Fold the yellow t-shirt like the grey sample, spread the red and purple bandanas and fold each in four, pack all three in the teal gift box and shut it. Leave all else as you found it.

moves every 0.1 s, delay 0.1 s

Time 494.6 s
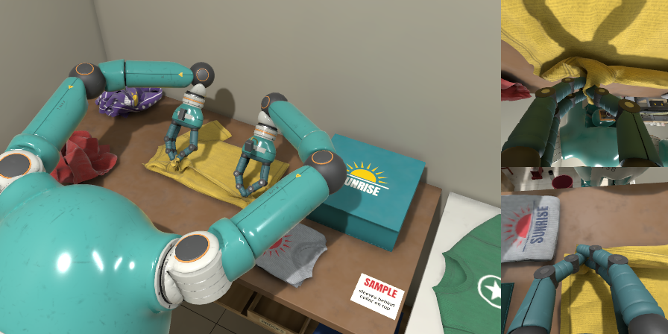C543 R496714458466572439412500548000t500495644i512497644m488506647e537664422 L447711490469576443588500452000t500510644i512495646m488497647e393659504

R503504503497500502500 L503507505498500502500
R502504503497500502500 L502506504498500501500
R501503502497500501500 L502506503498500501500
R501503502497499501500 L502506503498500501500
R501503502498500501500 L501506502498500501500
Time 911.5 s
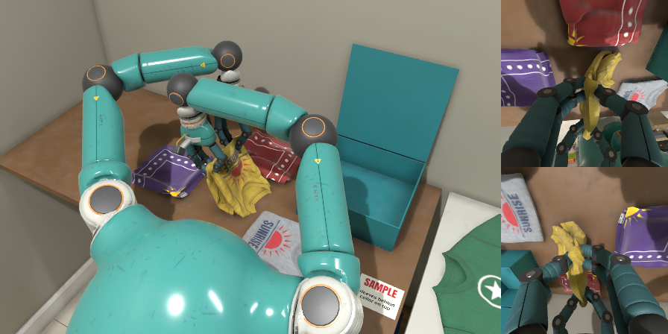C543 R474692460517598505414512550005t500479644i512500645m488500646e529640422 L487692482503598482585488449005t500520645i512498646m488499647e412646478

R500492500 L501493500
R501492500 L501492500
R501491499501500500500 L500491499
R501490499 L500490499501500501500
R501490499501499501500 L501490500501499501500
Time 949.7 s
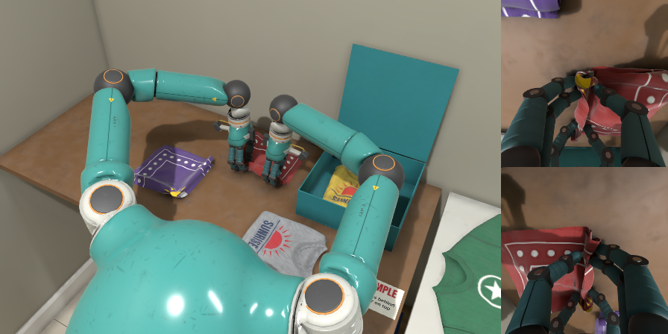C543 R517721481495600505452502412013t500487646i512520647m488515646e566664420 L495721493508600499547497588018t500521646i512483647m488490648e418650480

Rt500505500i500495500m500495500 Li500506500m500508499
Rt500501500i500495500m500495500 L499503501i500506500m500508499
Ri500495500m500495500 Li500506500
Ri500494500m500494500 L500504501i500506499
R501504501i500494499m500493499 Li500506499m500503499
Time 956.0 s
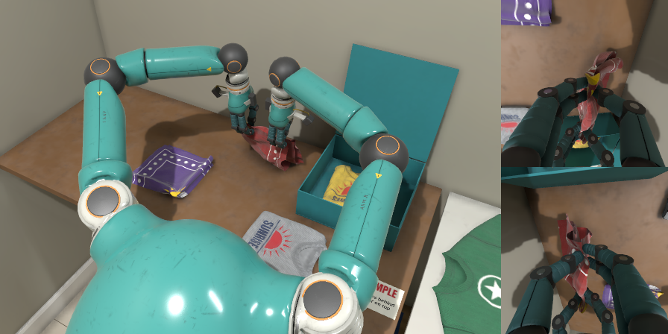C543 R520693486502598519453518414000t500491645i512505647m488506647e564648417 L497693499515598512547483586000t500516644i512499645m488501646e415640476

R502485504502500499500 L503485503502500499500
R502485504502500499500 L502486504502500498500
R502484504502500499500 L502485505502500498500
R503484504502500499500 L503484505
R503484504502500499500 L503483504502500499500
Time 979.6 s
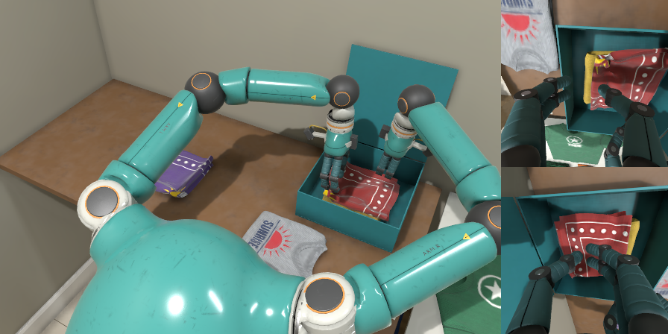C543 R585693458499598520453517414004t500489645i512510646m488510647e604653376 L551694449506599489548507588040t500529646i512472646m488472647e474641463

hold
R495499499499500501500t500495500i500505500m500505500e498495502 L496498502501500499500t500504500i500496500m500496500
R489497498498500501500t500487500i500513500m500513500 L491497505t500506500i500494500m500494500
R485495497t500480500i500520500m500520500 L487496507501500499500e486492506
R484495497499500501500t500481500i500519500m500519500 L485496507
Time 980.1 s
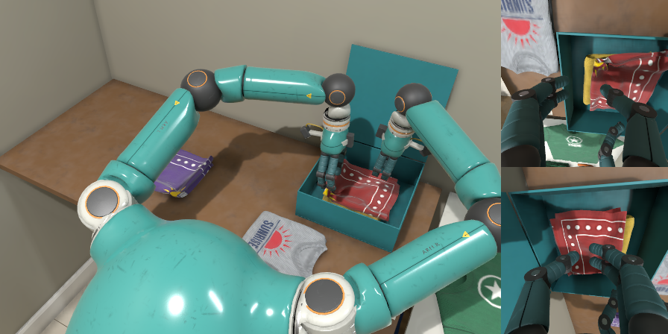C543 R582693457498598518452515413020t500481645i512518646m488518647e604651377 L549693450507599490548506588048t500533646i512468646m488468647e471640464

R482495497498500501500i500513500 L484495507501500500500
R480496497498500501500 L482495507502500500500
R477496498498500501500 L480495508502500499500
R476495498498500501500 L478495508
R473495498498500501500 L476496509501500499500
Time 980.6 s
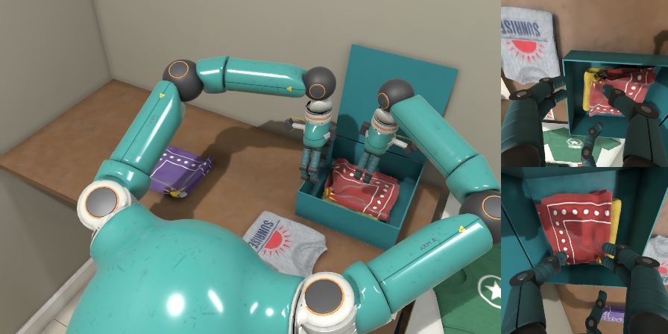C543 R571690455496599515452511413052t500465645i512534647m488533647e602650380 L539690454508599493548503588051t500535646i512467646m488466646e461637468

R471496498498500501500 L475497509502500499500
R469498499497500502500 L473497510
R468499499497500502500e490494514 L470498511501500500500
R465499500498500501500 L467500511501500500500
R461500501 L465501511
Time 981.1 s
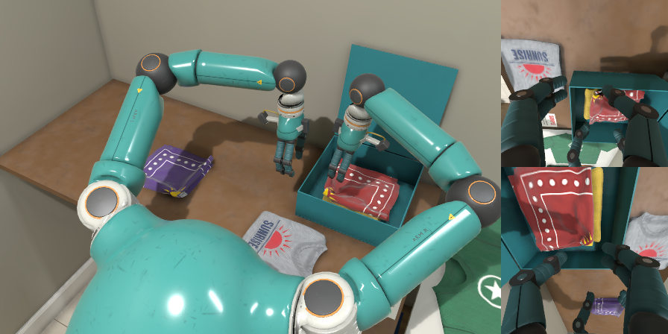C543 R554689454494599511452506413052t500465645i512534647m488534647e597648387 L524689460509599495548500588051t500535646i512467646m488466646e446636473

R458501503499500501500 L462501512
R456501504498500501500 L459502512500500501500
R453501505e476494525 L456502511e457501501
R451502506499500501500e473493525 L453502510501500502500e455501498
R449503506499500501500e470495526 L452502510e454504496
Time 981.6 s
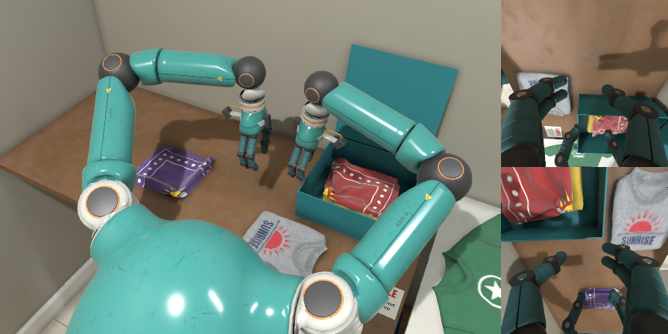C543 R530689456493599508452504413052t500465645i512534647m488534647e587645399 L501689466509600496548499588051t500535646i512467646m488466646e424637476

R449503506498500501500e468497527 L452504510e453507493
R450503507e466498525 L452504509
R450504507499500501500e464498523 L452504509500500501500
R452504507499500501500e463499521 L454504509
R454504506499500501500e464500518 L456505508
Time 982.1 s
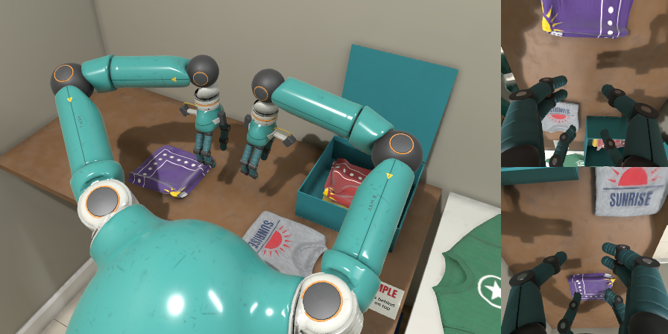C543 R502691460491599505452500413052t500465645i512534647m488534647e569643413 L474691471508600497548499588051t500535646i512467646m488466646e398641471

R456505505e465500515 L459505508500500501500
R458507505e465501513 L461506507
R461508505e466502511 L463508507
R463509504e468504509 L464510506501500501500
R464511503e469506508 L466511506
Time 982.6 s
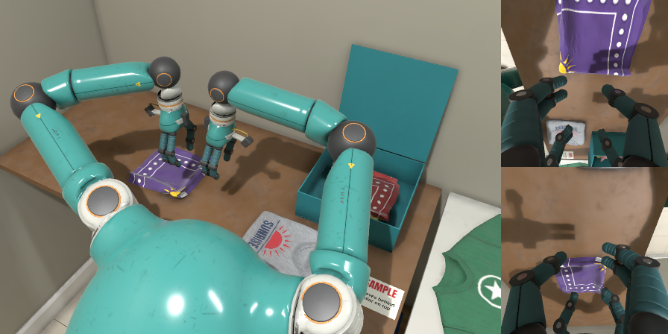C543 R478694463491599504452499413052t500465645i512534647m488534647e548643421 L452695475507600497548499588051t500535646i512467646m488466646e378647460

R465512503e468506507 L468512506
R468512504e470506505 L470512505500500501500
R470513504e473507503 L471513504
R472513503e472507503 L473513504
R474512503 L476512504
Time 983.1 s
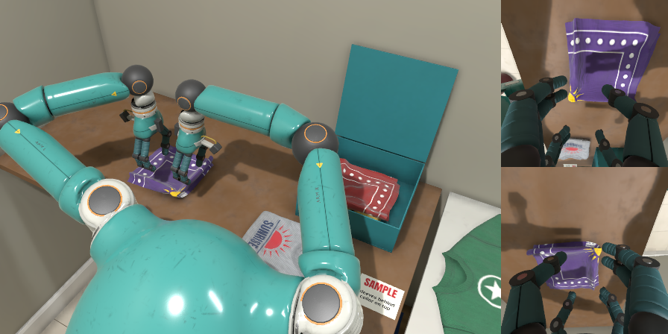C543 R460701465491599504452499413052t500465645i512534647m488534647e531647425 L435702477506600497548500588051t500535646i512467646m488466646e365652449

R476512502 L477512503
R478511502 L479511503
R481510502 L482510503
R483509502 L484509502
R490506501 L491505501
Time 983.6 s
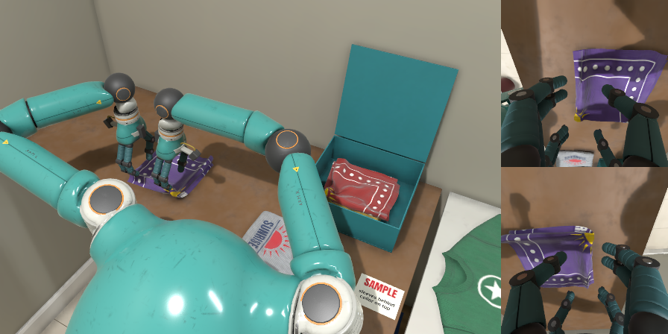C543 R448707466491599505452499413052t500465645i512534647m488534647e518651425 L423708479506600497548500588051t500535646i512467646m488466646e358655439

L497502501
hold
hold
R499503500t500504500i500496500m500495500 L500503499t500495500i500504500m500504500
R499507500t500505500i500495500 L500506499t500497499i500502500m500502500
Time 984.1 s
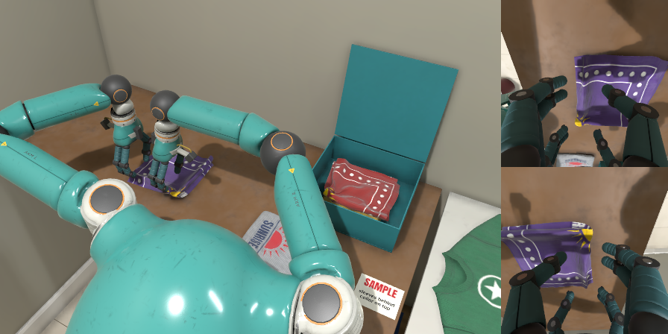C543 R446708466491599505452500413052t500465645i512534647m488533647e515652425 L422709479505600498548500588051t500535646i512467646m488466646e357655438

R500510500500500499500t500501500i500499500m500499500 L500509499501500500500t500491498i500506499m500507499
R500511500t500506499i500496499m500496499 L500510500t500498500i500501500m500501500
R499512499501499499500t500502500i500499500m500499500 L499512499501500500500t500492499i500506499m500506499
R498513499501499498500t500505499i500496499m500495499e497502499 L499512499t500502501i500500501m500500501
R499513499t500499500i500500501m500501500 L500512499
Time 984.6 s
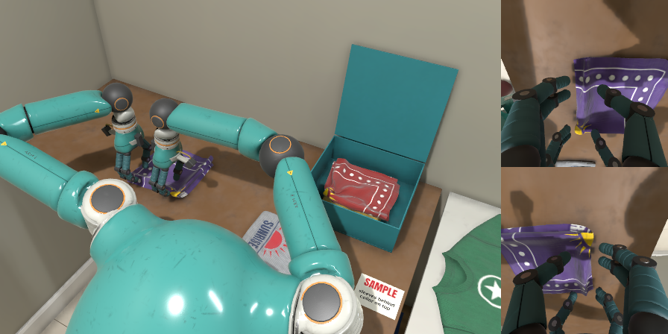C543 R446714466492600505452501412041t500471645i512529646m488529647e515655425 L421715479505600499548499588037t500526645i512472646m488472646e357655437

R499512499500500499500m500501500 L500511500501500500500
R500511500t500498501 L500510500
R499508500 L499507499
R499504500 L500504499
hold
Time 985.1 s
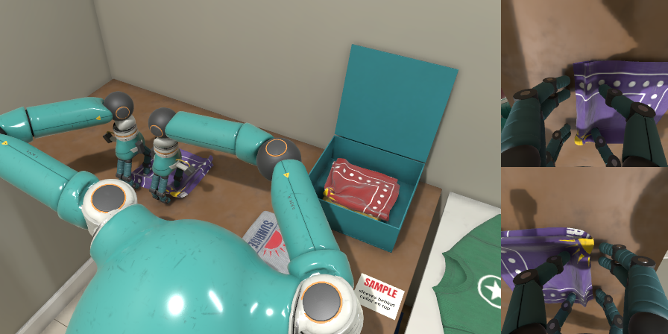C543 R445720465494600505452502412042t500470646i512529647m488529646e513657425 L421720479505600500548498588042t500530645i512471647m488471647e357655436

L500500500
hold
R500500500
hold
R500501500 L500501500
R500502500
R500503500 L500502500
R500503500 L500503500
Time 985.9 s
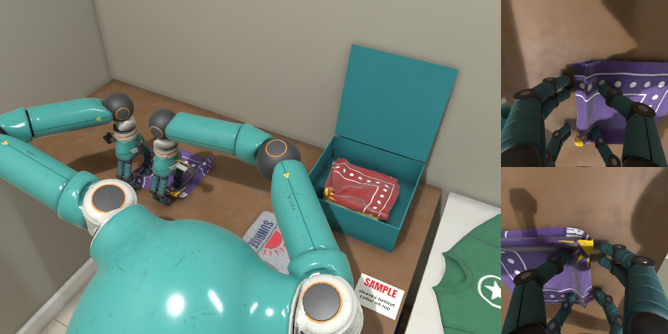C543 R445720466494600505452502412042t500470646i512529647m488529646e513658425 L421720479505600500548498588042t500530645i512471647m488471647e357655436

R500503500 L500503500
R500503501 L501503500
R500503501501500499500
hold
hold
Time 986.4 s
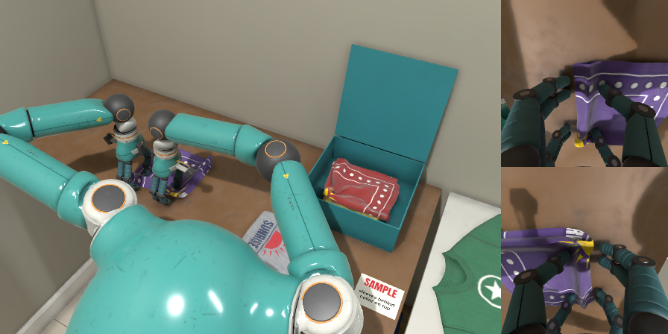C543 R445721465494600506452502412042t500470646i512529647m488529646e513658425 L421721479505600500548498588042t500530645i512471646m488471647e357655437

R500503501500500500500
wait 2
Ri500499500
R500503501500500500500
R500503501499500501500
R500503501499500501500
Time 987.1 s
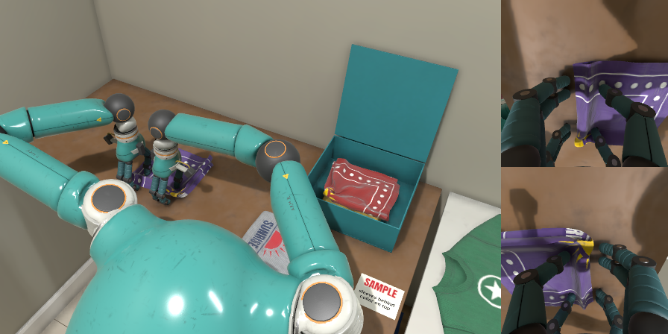C543 R445721465494600505452501412042t500470646i512529646m488529646e513659425 L421721479505600500548498588042t500530645i512471646m488471647e357655437

hold
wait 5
R500504501t500505500i500495500m500495500 L500502501t500495500i500505501m500506500
R501503502 L501502502i500505500
R501503503t500505500 L502502503t500495500m500506500
R501503503t500505500i500495500m500495500 L502503504t500495500i500506500m500506500
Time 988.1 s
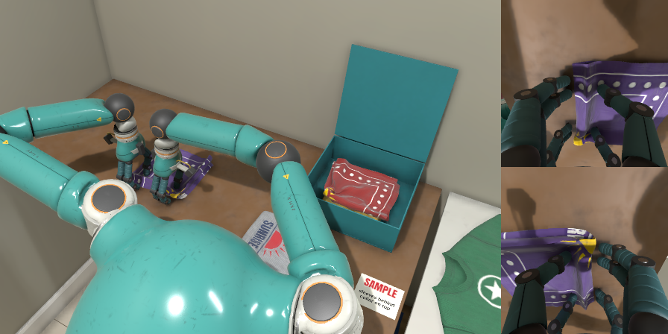C543 R446721466493600504452500412037t500473646i512527646m488526646e513659425 L421721479505600500548498588036t500527645i512472647m488475647e357655437

R501503502t500505500 L502502503t500495500m500506500
R501503503t500505500i500496500m500496500 L501502503t500495500i500505500m500506499
R501503503t500505500i500496500m500496500 L501502503t500495500i500505500m500506500
R501503502t500505500i500496500m500496500 L502502503t500495500i500505500m500506500
R501503502t500505500i500496500m500496500 L502502503t500495500i500505500m500506500
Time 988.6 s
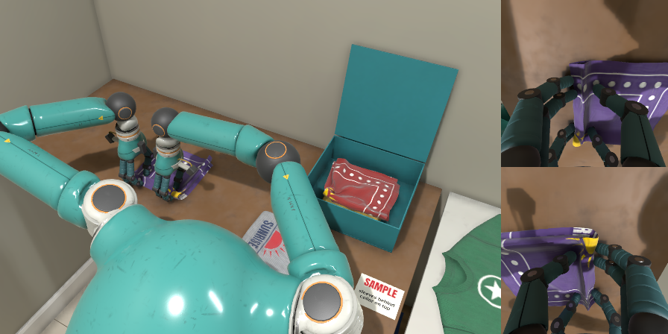C543 R446721467493600504452501412024t500480645i512522646m488520646e513659425 L422721480505600500548498588023t500520645i512477647m488483647e358654438

R501503503t500505500i500496500m500495500 L501503503t500495500i500505500m500507499
R501504503t500505500i500496500m500495500 L501503503t500495500i500505500m500507499
R501503502t500505500i500496500m500495500 L501502504t500495500i500505500m500507499
R502503503t500505500i500495500m500495500 L502502504t500495500i500505500m500506500
R502504503t500505500i500495500m500494500 L502503503t500494500i500506500m500507499
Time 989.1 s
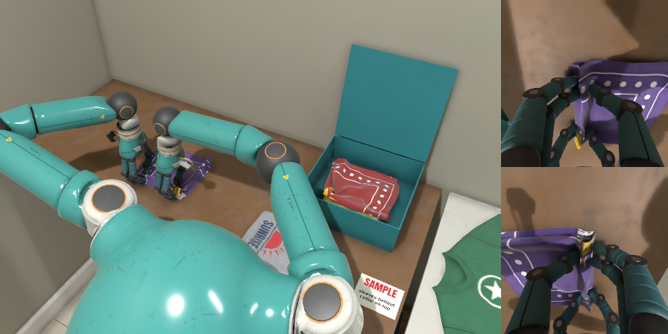C543 R447721468493600504452500412014t500486645i512519647m488514647e513660425 L423721481505600500548498588012t500514646i512482647m488489647e359654439

Rt500505500i500495500m500494500 L501503503t500494500i500506500m500508499
R501503502t500505500i500494500m500493499 Lt500496500i500506500m500503499
Rt500501500m500492499 L500503501t500500499i500507499
R501504501i500493499m500496498 L500503501i500508499
Rt500500499i500493499 L500502501i500508499
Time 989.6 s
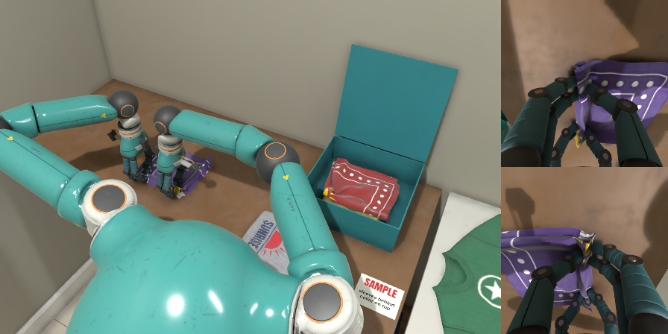C543 R447721469493600504452500412007t500490646i512516647m488512649e513660425 L424721482505600500548498588005t500511646i512486648m488491648e359654440

Ri500493499 Li500508499
R501503501i500493499 L500502502i500507499
Ri500493499 Li500507499
Ri500493499m500498499 L500503501i500507499
Ri500493499 Lt500496498i500504498m500504498
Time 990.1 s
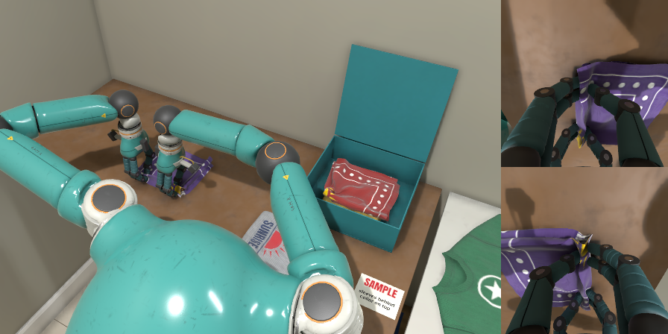C543 R447721469493600504452500412006t500488646i512511647m488510647e513660425 L423721482505600500548498588003t500513646i512493648m488491648e359654440

Ri500493499 Lt500491497i500507497m500508497
Ri500493499 Lt500487494i500510494m500511495
Rt500501500i500493499m500499500 Lt500486494i500511495m500512495
Ri500493499 Li500511495m500511495
Ri500492499 L500502501
Rt500504498i500496498m500497499
Rt500510496i500492496m500493497
Rt500514494i500489495m500489496
Rt500515493i500487494m500489495
hold
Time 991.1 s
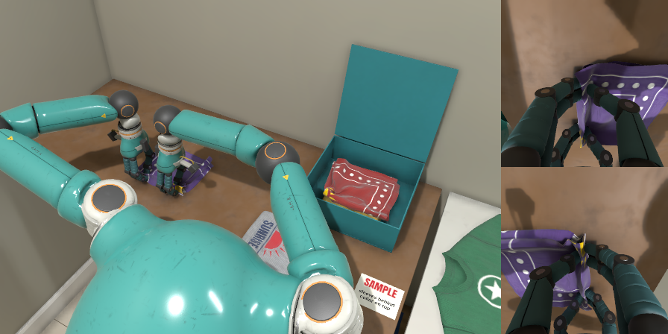C543 R447721469493600504452500412001t500489646i512507647m488509647e513660425 L423721482505600500548498588000t500511645i512494647m488493647e359654440

Rm500490496
Rt500515493i500486494m500489495 Lt500486494i500512495m500512495
Rt500517492i500485493m500487495 L500503501t500484492i500514493m500513494
R502504502 Lt500483492m500514494
Ri500484493
Rm500487494
R501504501
hold
R501502501500500499500 L500501501500500499500
R501499501501500498500 L500498501
R501496501502500498500 L500496501
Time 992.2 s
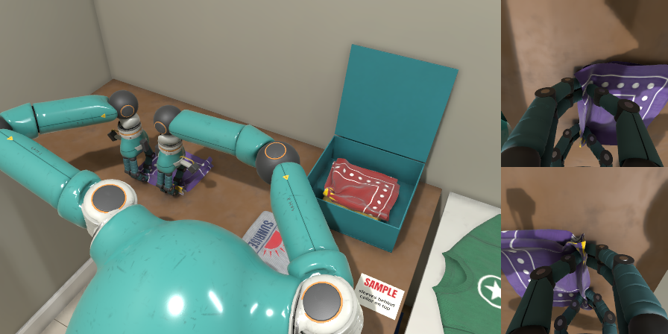C543 R447721469493600504452501412000t500490645i512506647m488508646e513660425 L423721482506600500548497588000t500511645i512494647m488494647e359654440

R501494500502500499500 L500493500501500499500
R501492500 L500491500502500499500
R500490500501500499500 L500490501
R500489501502500499500 L500489501501500499500
R500488501502500499500 L500488501502500499500
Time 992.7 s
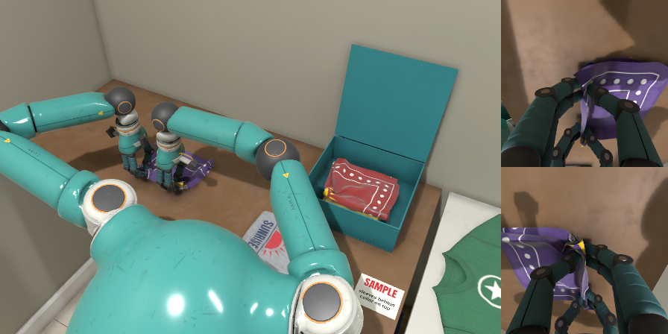C543 R448717470495600507452504412000t500490645i512505647m488508646e513657425 L424717482507600502548495588000t500511645i512494647m488494647e358654438

R501486501502500499500 L501486501502500499500
R501485501502500499500 L501485501502500499500
R501485502503500500500 L501485502502500499500
R502484503503500500500 L501484502502500499500
R502483503502500499500 L502483503502500499500
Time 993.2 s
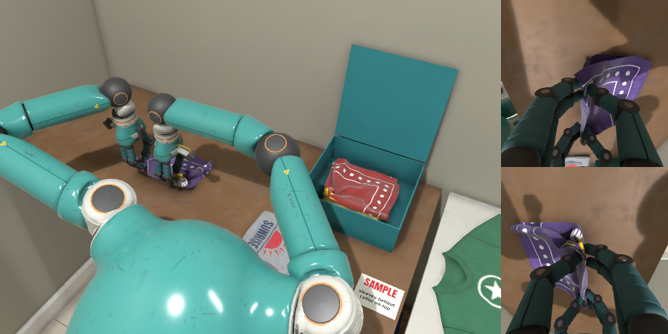C543 R448709470497599512452509413000t500490645i512505647m488508646e513653424 L424709483509599505548491587000t500511645i512494647m488494646e357654437

R502483503502500499500e498487496 L503484504502500499500
R502484504502500499500 L503484504502500499500
R503484504503500499500 L503483504502500498500
R503484504 L503484504502500498500
R503484504502500499500 L503485504502500499500
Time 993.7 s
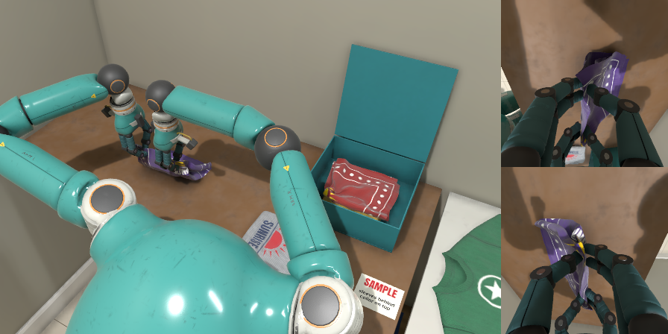C543 R449700473498599516453514413000t500490645i512505647m488508646e512647422 L425700485512599509547486587000t500511645i512494647m488494646e358654437

R503486504502500499500 L502486504502500499500
R503488504502500499500 L502488504502500499500
R501493502 L501493502e502503504
hold
R500500500 L500500500
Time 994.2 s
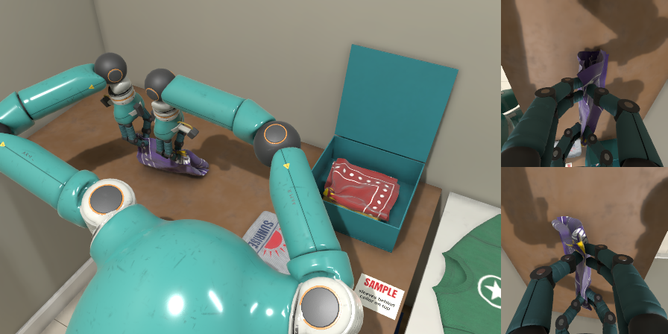C543 R451693474500598520453517414000t500490645i512505647m488508646e512644421 L427693487514598513547482586000t500511645i512494647m488494646e358654439

hold
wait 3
R500499500 L500499500
R501492501501500500500 L501492501501500500500
R501485501502499500500 L503485502
R502481502502499500500 L504482503501500500500
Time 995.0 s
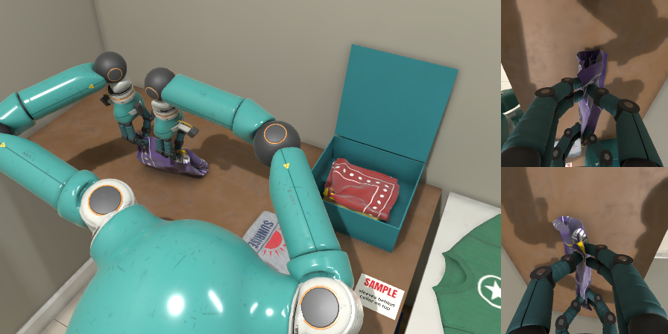C543 R451692475500598520453517414000t500490645i512505647m488508646e512643421 L427691487514598513547482586000t500511645i512494647m488494646e359654439

R503481503502500499500 L503482504501500500500
R504482504 L504482504501500499500
R504481504501500499500 L505481505501500498500
R506481505502500499500 L505481505502500499500
R506481505e497489494 L506481505502500499500
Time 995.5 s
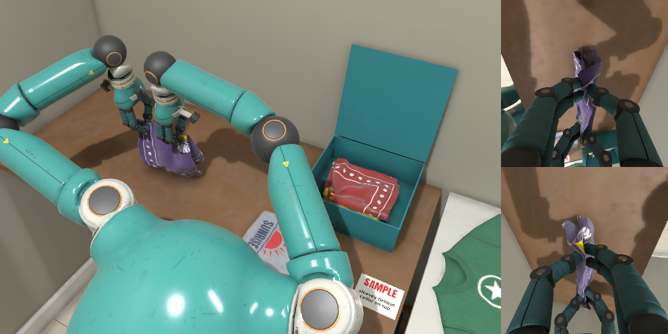C543 R453681477501597523453521414000t500490645i512505647m488508646e510639419 L429681489515598515547480586000t500511645i512494647m488494646e361652443

R507481505502500499500 L507481505
R508482506 L508482506501500499500
R509483507501500499500 L509483506502500499500
R510483506501500499500 L511483506
R514483505502500499500 L514483505501500499500
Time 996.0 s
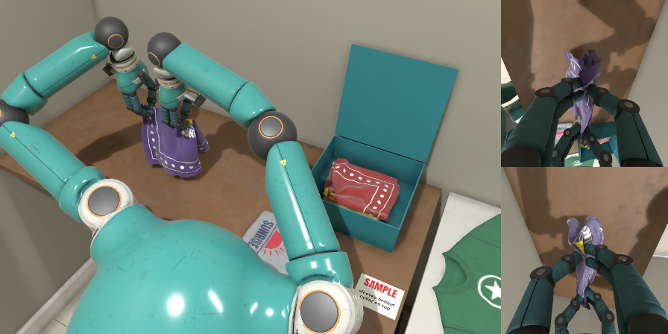C543 R457671480502597526454524415000t500490645i512505647m488508646e509634416 L433671492517597518546476585000t500511645i512495647m488495646e366650449

R519483505 L518484505501500499500
R524484504501500500500 L524485504501500499500
R528485502501500499500 L529485502501500499500
R533485500501500499500 L533485500501500499500e523487516
R536485499 L536485499501500499500
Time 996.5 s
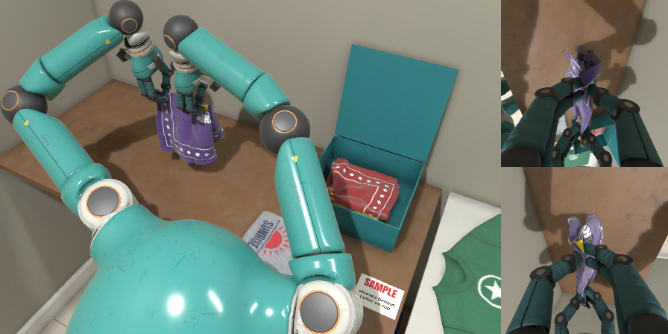C543 R468662482503596528454526415000t500490645i512505647m488508646e516630416 L445662495519596519546474585000t500511645i512495647m488495646e375645458

R539486499501500500500e536489496 L538486499501501499500
R540488499501500499500 L540489499501501499500
R540489498501500499500 L540490498501500498500
R539490498501500499500 L539490497
R540491498 L539491497501500499500
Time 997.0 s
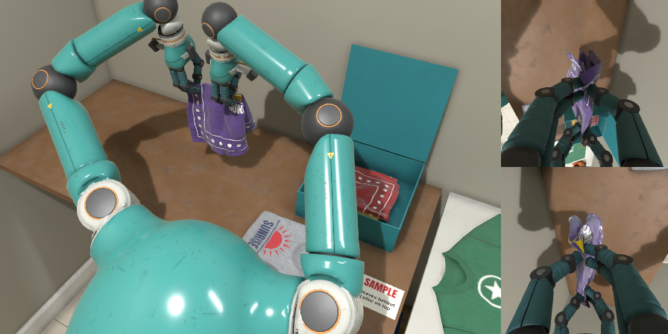C543 R489655481504595530455529416000t500490645i512505647m488508646e536626414 L466655494521596521546472584000t500511645i512495647m488495646e391638466

R540492497501500499500 L539492497502500499500
R541493497e533497489 L541493497e532488506
R542493496501500500500e532497487 L542493496501500498500e534487504
R543493495501500500500e532499487 L543493495
R543494495501500499500 L543494494501500499500
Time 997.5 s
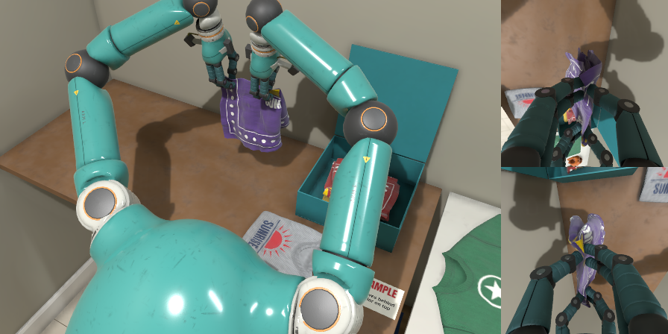C543 R512651480505595532455531416000t500490645i512505647m488508646e554624409 L488651493522595523545469584000t500511645i512495647m488495646e410632471

R543494495 L544495494501501499500
R543496494501500499500 L543496494501501499500
R542496493 L541497494502500498500
R540497493501500499500e524502483 L540498493
R538498494 L538498493501500499500
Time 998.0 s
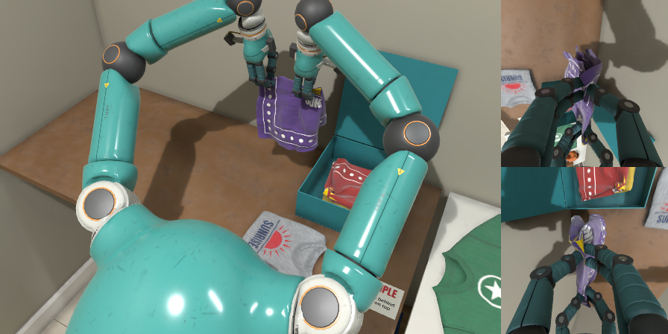C543 R536648477506594534455533417000t500490645i512505647m488508646e570626402 L512648489524594524545467583000t500511645i512495647m488495646e431627471

R536499494501500499500 L537499493501500499500
R535500494 L535501493502500499500
R533501494501500499500 L533502493
R532502493502500499500 L532502494501500499500
R531503493e517504484 L531502494
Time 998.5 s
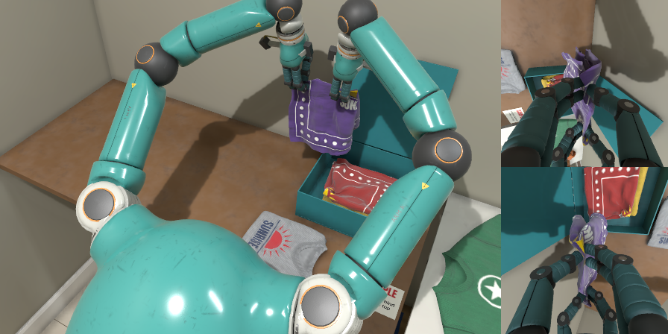C543 R556648473508593536456535417000t500490645i512505647m488508646e581629394 L532648486525593526545465582000t500511645i512495647m488495646e450626467

R530503494501500500500 L530503493502500499500
R528503494501500499500 L528503493
R527504495501500499500 L527504494501500499500
R526504495 L526504494501500498500
R525504494502500500500 L525505494
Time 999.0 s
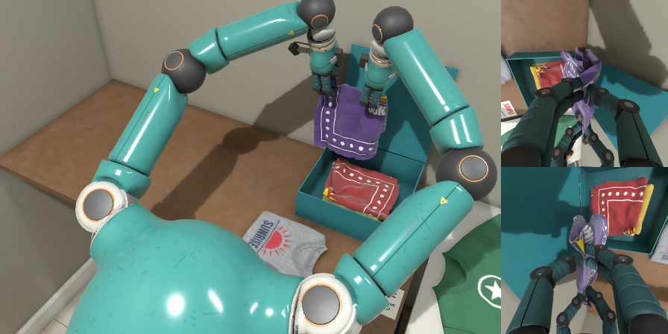C543 R572650470509592538456538418000t500490645i512505647m488508646e589632387 L548650482526592528544463582000t500511645i512495647m488495646e465627460

R523505494 L524505494502500499500
R522506494501500499500 L523505494
R521505495e508504487 L521505495
R520505495501501499500e507502488 L519506495501500499500
R517505495 L517505495
